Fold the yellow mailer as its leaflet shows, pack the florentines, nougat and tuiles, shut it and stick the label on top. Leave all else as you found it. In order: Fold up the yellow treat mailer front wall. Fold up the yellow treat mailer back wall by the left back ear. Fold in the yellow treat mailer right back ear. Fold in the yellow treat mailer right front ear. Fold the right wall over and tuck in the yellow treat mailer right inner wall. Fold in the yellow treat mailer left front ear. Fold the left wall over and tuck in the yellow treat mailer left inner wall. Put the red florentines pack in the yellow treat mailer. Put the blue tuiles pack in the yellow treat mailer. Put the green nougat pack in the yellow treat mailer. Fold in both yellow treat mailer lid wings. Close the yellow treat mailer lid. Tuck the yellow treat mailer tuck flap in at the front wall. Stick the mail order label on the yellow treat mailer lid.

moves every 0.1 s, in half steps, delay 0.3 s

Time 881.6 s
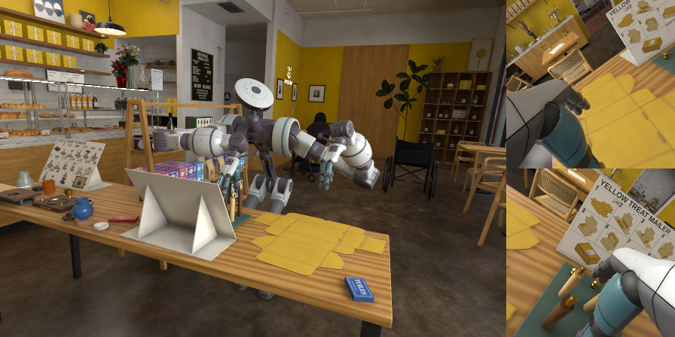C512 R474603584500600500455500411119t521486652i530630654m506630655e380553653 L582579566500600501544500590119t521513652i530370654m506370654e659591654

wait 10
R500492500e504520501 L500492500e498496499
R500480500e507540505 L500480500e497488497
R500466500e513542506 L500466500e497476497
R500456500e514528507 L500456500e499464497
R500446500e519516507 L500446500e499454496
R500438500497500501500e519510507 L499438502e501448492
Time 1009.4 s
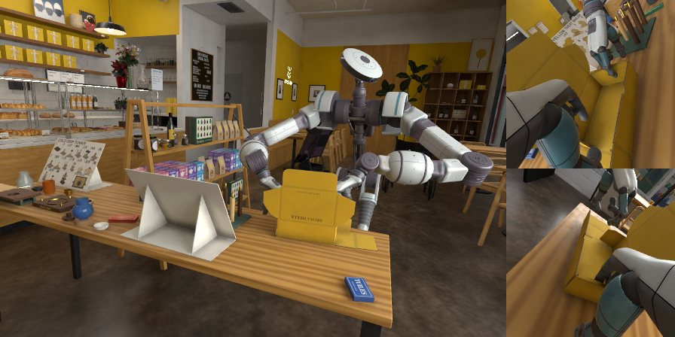C512 R527619566491600501588508453047t522512653i521604654m509554592e502557684 L591608553492598484590514540034t523479638i523405640m509446592e733557561

L510558508504486501500
Rm499502505 L494572494
Ri500498500 L486560474503512497500
L489534454506528494500
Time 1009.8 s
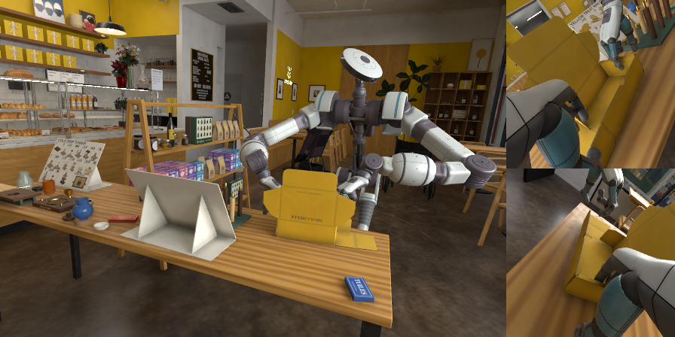C512 R527619566491600501588508453047t522512653i522604654m509554593e502557684 L600611559490599488580515559034t523479638i523405640m509446592e741561567

L485508440505538493500
Rm500503504 L477504443504540495500e486444461
L464502451506540496500
Ri499498500 L452502456508540496500
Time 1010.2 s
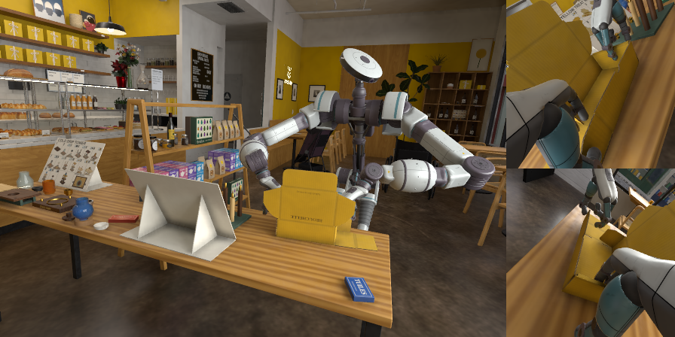C512 R527619566491600501588509453047t522512653i522604654m508554593e502557684 L598621554492599490586511550034t523479639i523405640m509446592e741563567

Rm500503504 L438504466508542496500
L428504475507542498500
L427502492507538498500
L430502505507536498500
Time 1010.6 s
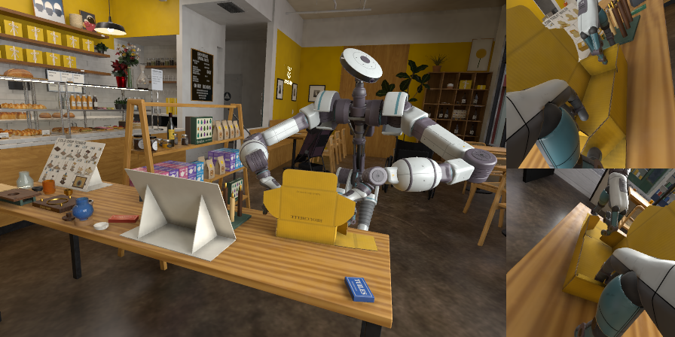C512 R527619566491600502588509453047t522512653i521604654m508554593e502557684 L591621546494600495597507525034t524480639i523405640m509446592e735553560

L435504522509532499500t499499501
L441506530511528498500
L453508539513522498500
L462506542513518498500e456506498
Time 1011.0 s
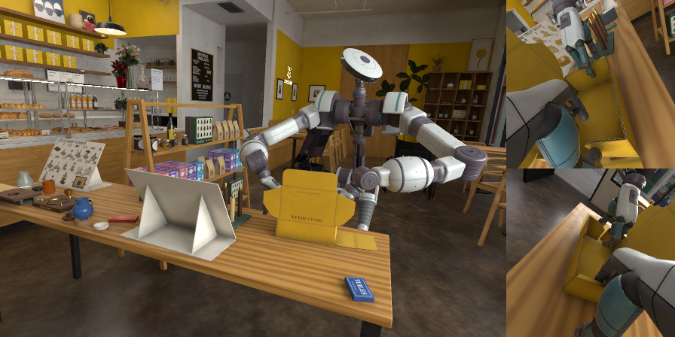C512 R527619566491600502588508453047t522512653i521604654m508554593e502557684 L578620547495600501600505498034t523480639i523405640m509446592e720550554

L473506541514510496500t501499499e469504498
L482504534512504496500e481502500
Rm500503504 L494488513503494497500
L499462485491482497500
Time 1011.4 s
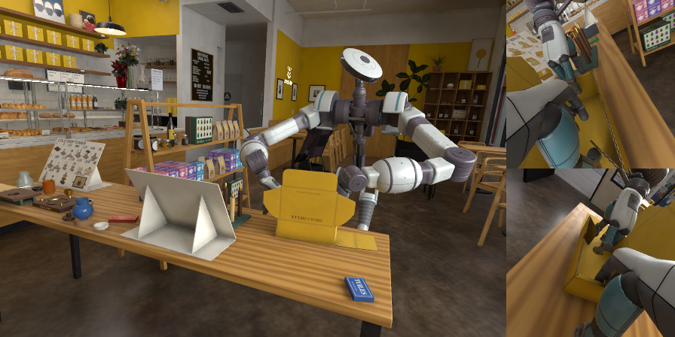C512 R527619566491600502588508453047t522512653i521604654m508554593e502557684 L570621556497599510598505483034t522480640i523405640m509446592e709552553

L504446465482476496500
L506446464480474495500t501500500
Rm500502505 L535462461485474501500
Ri501498501 L570482457492474506500e592482509
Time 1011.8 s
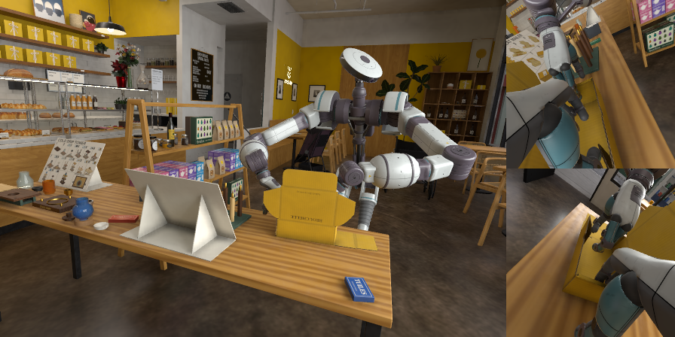C512 R527619566491600501588508453047t522512653i521604654m508554593e502557684 L569615558499600508599502490033t523479639i523405640m509446592e708549552

L599496454497474509500e618488520
L603496453498474512500e621488529
Ri500497500 L601498454500472513500e618490537
L597500453500472511500e611486539
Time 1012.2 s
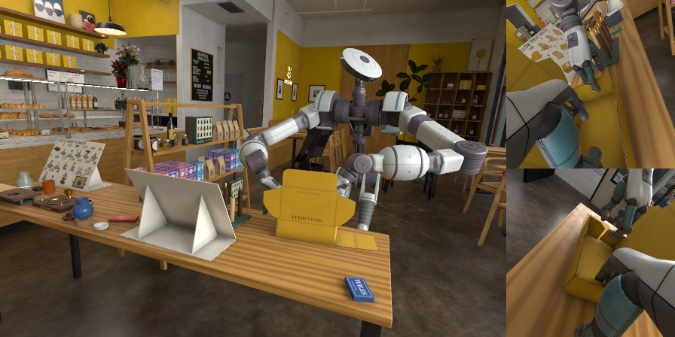C512 R527619566491600501588508453047t522512653i521605655m509554593e502557684 L579607550496600499600504508033t524479639i523405640m509446592e718544551

Rm500503504 L592510454499476508500e601486539
Ri500498499 L589522452499482508500e588486539
L581538450500488506500e570484535
L574556445
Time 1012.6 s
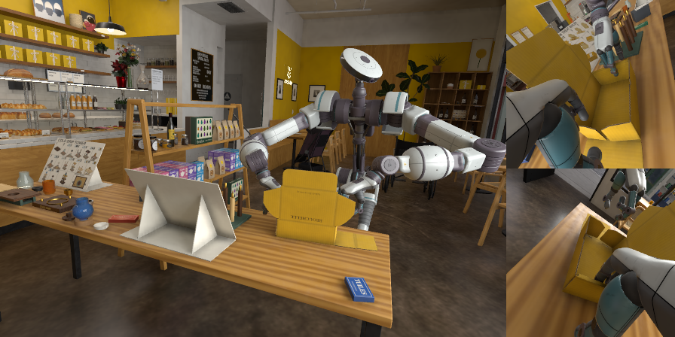C512 R527619566491600501588508453047t521512653i522604655m509554593e502557684 L599606542488599496595513527034t524479639i523405640m509446592e742541558

L562566450
L549570458501500498500
L529572472
L512572483
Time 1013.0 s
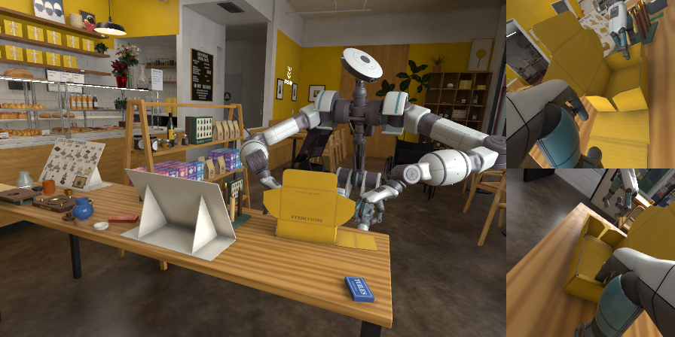C512 R527619566491600501588509453047t521512653i522604654m509554593e502557684 L616613532484599494593517534034t524479639i523405640m509446592e757538565

L501554492
hold
hold
L495506496
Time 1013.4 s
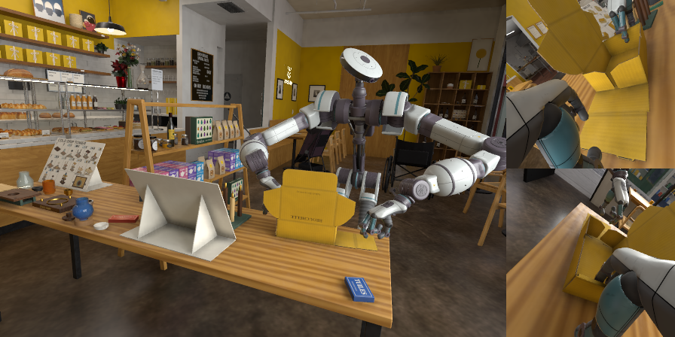C512 R527619566491600501588509453047t521512653i522604654m509554593e502557684 L622626528485599495593516534034t524479639i523405640m509446592e759540567

Rm499503504
hold
hold
R497552503 L496506492
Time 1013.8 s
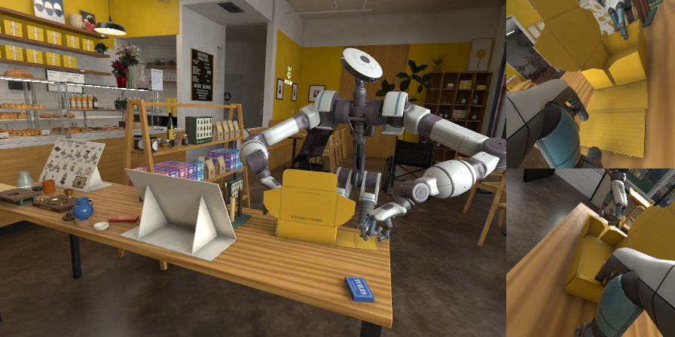C512 R527619566491600501588509453047t521512653i522604654m509554593e502557684 L622627528485599495593516534034t524479639i523405640m509446592e759542567

Ri499498501m500502504
hold
hold
hold
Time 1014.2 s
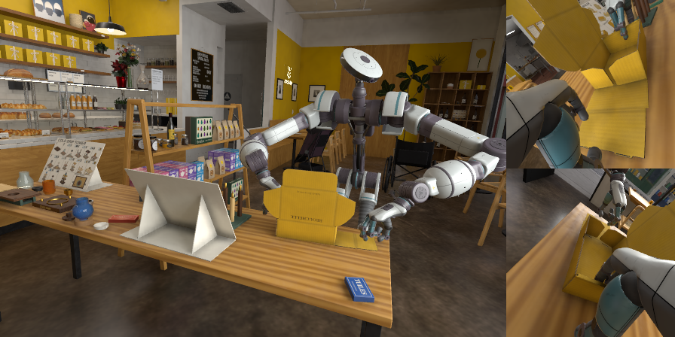C512 R527619566491600501588508453047t522512653i522604654m508554593e502557684 L622628528485599495593516534034t524479639i523405640m509446592e759542567

hold
L496510494
Ri500497500 L496514494
Ri501497499 L496518494
L496518494
L496518494
L496516492
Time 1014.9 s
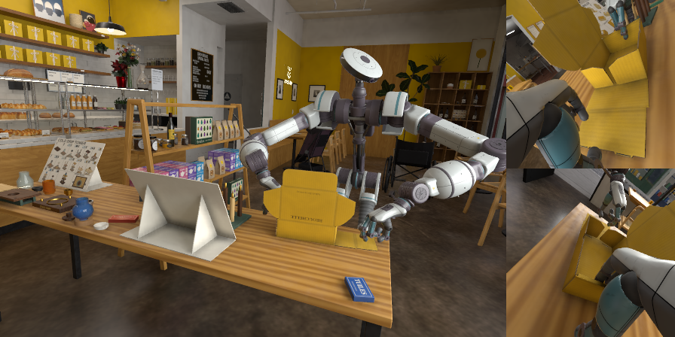C512 R527619566491600501588508453047t522512653i521604655m508554593e503557684 L622628528485599495593516534034t524479639i523405640m509446592e758542567

Ri500498500 L496516492
L498506495t499501500
Lt499501501
L496504494t499501501
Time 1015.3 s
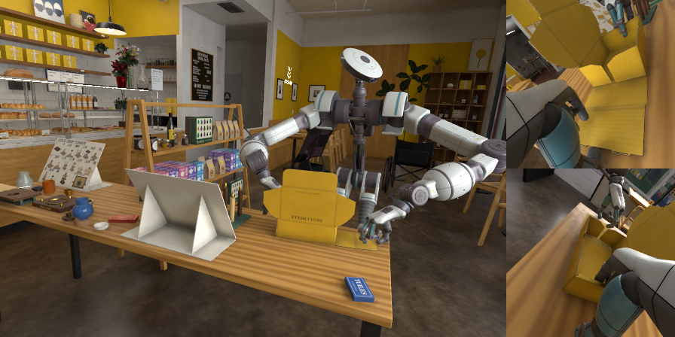C512 R527619566491600501588508453047t521512653i522604654m508554593e503557684 L622631528485599495593516534033t524479638i523405640m509446592e758543567

hold
hold
hold
Rm500502505
L496510494
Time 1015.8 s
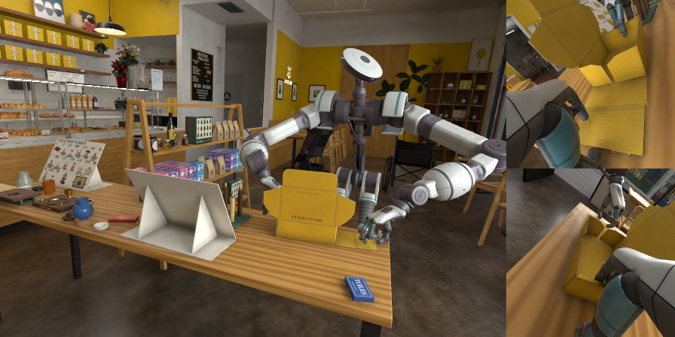C512 R527619566491600501588508453047t522512653i521604654m508554593e503557684 L622630528485599495593516534034t523480639i523405640m509446592e758543567

L493514495
L491512497
L486510497t501500500
Ri500498501m500503504 L482510498
L482508498
hold
L488510498
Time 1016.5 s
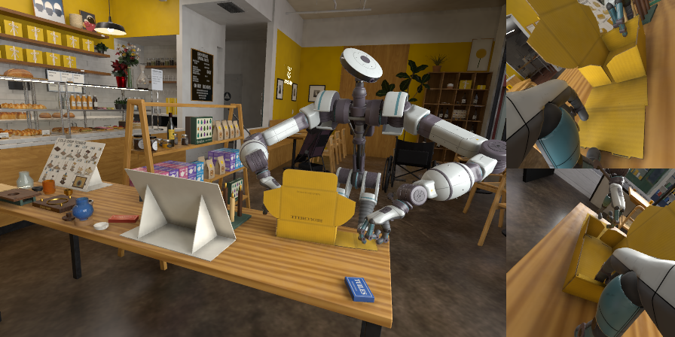C512 R527619566491600501588508453047t522512653i521604654m509554593e503557684 L620631528485599495593516534034t523480638i523405640m509446592e757544567

Lt503498500
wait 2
Ri500498500m500503504 L488510498
Ri500498499 L486510497t504498500
L486508497t504497500
Ri500498499 L486504497
Rm499502504 L488498498
L488490498501500504500t505496499
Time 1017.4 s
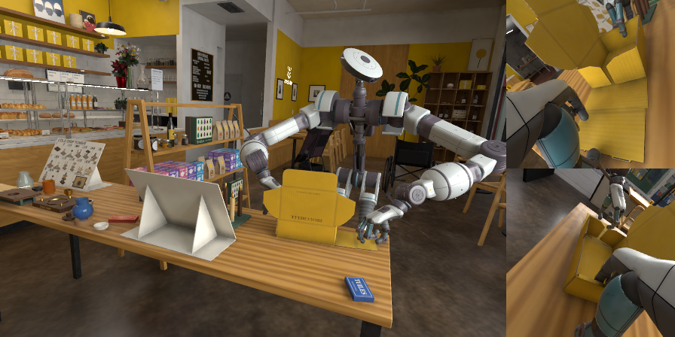C512 R527619566491600501588508453047t522512653i521604655m509554593e503557684 L620630528486599494593515533035t522481639i523405640m509446592e756544566

L485480499500500506500t505495498
L485472501499502508500
L480466504498504512500t505494497
Ri500498501 L475462506497508514500t504494497
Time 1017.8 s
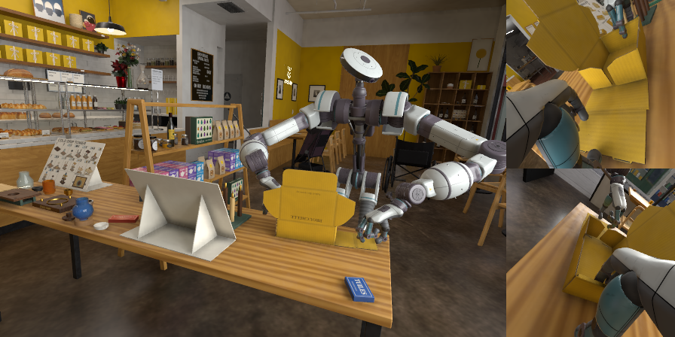C512 R527619566491600501588508453047t521512653i521604654m509554592e502557684 L619629528485599494593516533036t522482640i523405640m509446592e756544566

L468464508497508516500
L463468508497508516500t504495498
Rm500503505 L466480507498506512500
L474494502
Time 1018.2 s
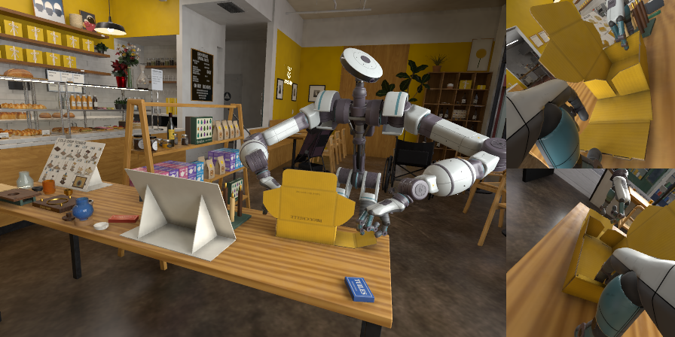C512 R527619566491600501588509453047t522512653i521604654m508554592e503557684 L618621529478597493593523529035t523480639i523405640m509446592e759541567

L500512494502498501500
Rm499503505 L533526484503494497500t502499501
Ri500498500 L548544478505490491500
L543558479504490489500t498503501
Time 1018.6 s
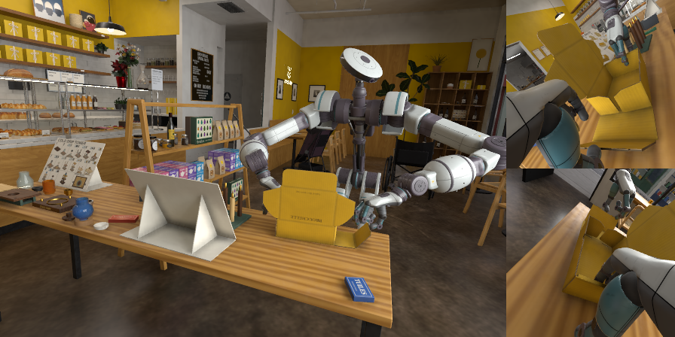C512 R527619566491600502588509453047t522512653i521604655m509554592e503557684 L613614530471595492592530524031t525477637i523405640m509446592e759539566

L522566486505492487500t497503501e495516502
Rm500503505 L503564491504492489500t497503501e482522496
L489546494503494492500
L484526499
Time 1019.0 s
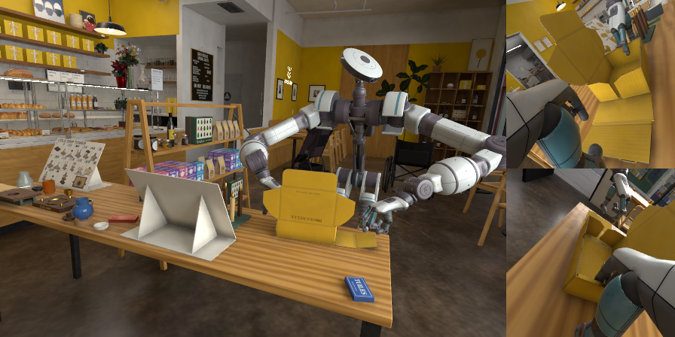C512 R527619566491600501588508453047t521512653i521604655m508554593e502557684 L621621528476597493592525530031t526477638i523405640m509446592e762539568

L477508500501500498500
Ri500498499 L470504502
L468502501
L474498502
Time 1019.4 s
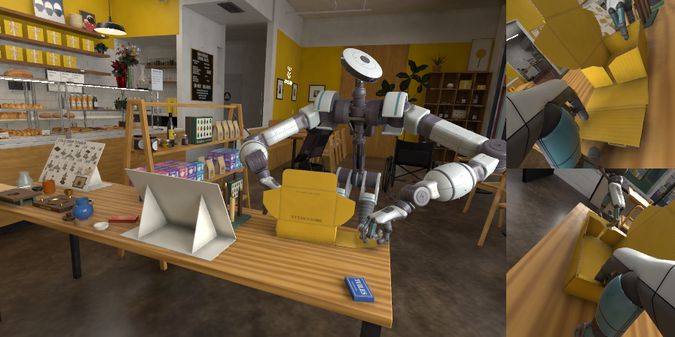C512 R527619566491600501588508453047t521512653i521604655m508554593e502557684 L621630527482598494592519534034t523479639i523405640m509446592e759543568

L481488500499502502500
L487476500498506506500
L489462500497512509500t499500500
L486454504497520514500
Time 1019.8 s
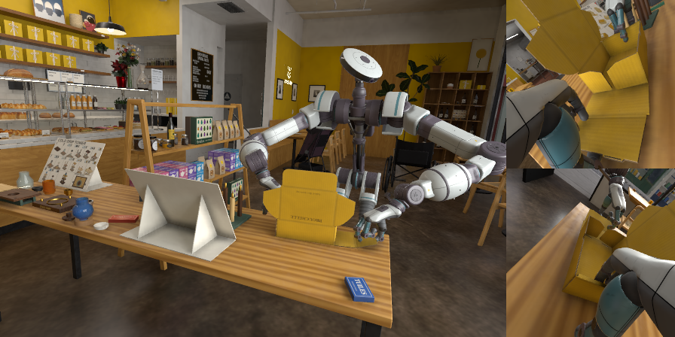C512 R527619566491600501588508453047t521512653i521604654m508554593e502557684 L616629529482598494592519533034t523479639i523405640m509446592e756546567

Ri501498501 L483454507496524518500
L482458504498524518500
L482460504498522518500t501500500e506488500
Ri500497500 L475460504498522518500e506524513
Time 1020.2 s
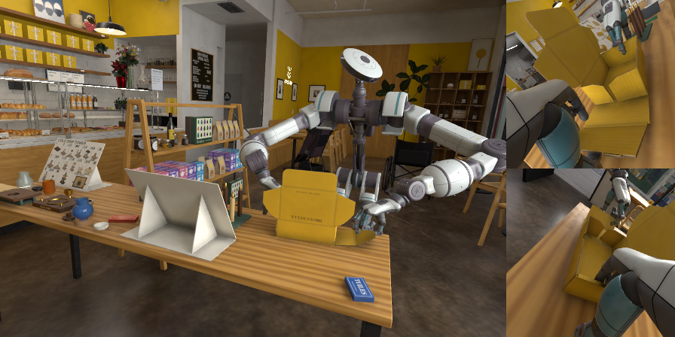C512 R527619566491600501588508453047t521512653i521604654m509554593e502557684 L614621530475597493593526525034t523480639i523405640m509446592e757541566

L471462509500526517500e502548520
L457456513501528515500t501499499
L439450517502530513500
L425456521501528509500
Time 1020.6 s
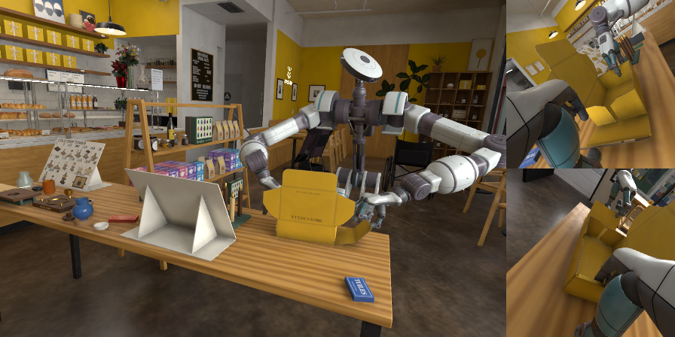C512 R527619566491600501588508453047t521512653i522604655m508554593e502557684 L610611533462592496592538509034t523480639i523405640m509446592e759539566

L418464522502526507500e435528475
L417476520501518503500e432518470
L416488517502512501500e432510470
Ri499498500 L418504516t500500501
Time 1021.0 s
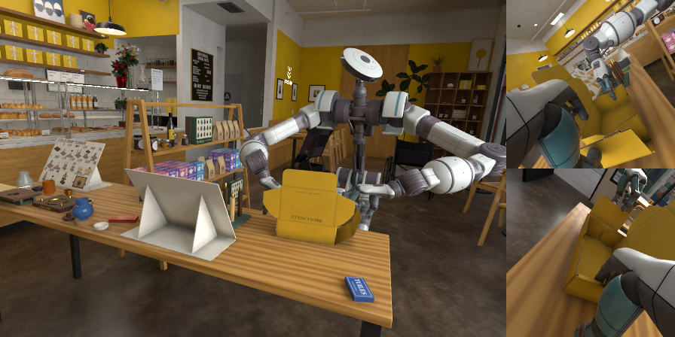C512 R527619566491600501588508453047t521512653i522604655m509554593e503557684 L600601537453588504588547491034t523479638i523405640m509446592e752547566

L426510512
L477510500
L541498480501498498500
Ri500497500 L592486466499498496500e576470520
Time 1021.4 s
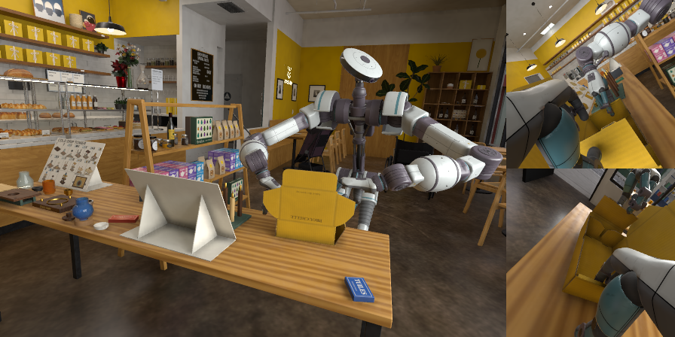C512 R527619566491600501588508453047t521512653i521604655m509554593e502557684 L584596542453588509586548482034t524479638i523405640m509446592e739550560

L605482467499500496500e583462523
L599490471e576468526
L588506473
Rm499502505 L583514474
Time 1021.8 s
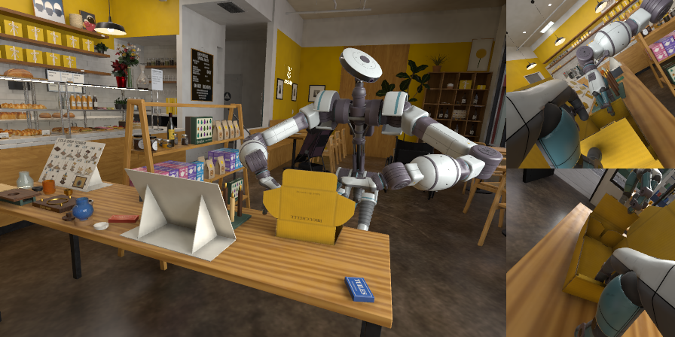C512 R527619566491600501588508453047t521512653i521604655m509554593e502557684 L588595541454589509587546483034t523480639i523405640m509446592e742548561

L583520474
L579528474501500496500
Ri500497500 L572538476e542488525
L546532482
